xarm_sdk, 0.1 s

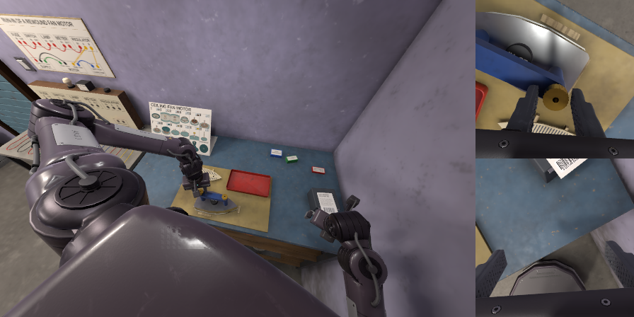R 433 -101 237, 34 0 -94, 0 -100 0, 110. L 297 400 140, 0 0 -100, -72 69 0, 36. Head 36 51. Camera 115 47 834, 51 37 -78, 59 -81 0
right.set_servo_cartesian([432.8, -100.7, 237.0, 179.8, -19.8, 0.1])
right.set_gripper_position(850)
left.set_servo_cartesian([296.8, 400.0, 139.7, 180.0, -0.1, -133.8])
left.set_gripper_position(276)
head.move(36.0, 51.0)

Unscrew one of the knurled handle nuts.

left.set_servo_cartesian([296.1, 399.7, 139.8, 180.0, 0.1, -134.8])
head.move(35.9, 51.1)
